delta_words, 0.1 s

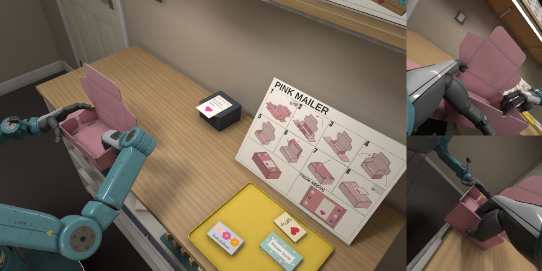R -299 772 680, -22 95 21, -70 -30 65, 15, tips 15 33 123, 21 63 126, 4 63 125. L -442 745 787, 90 9 -44, -45 15 -88, 96, tips 15 36 106, 21 -130 107, 4 -131 109. Base. Camera 1630, 0 71 70, 100 0 0

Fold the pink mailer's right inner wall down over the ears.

R right 1 down 1 tipaway 1 tipleft 1 close 15t502518494i499481493m500492497 L down 6 away 1 tipnear 2 tipleft 1t501499500i500500500m493501500 B500500500
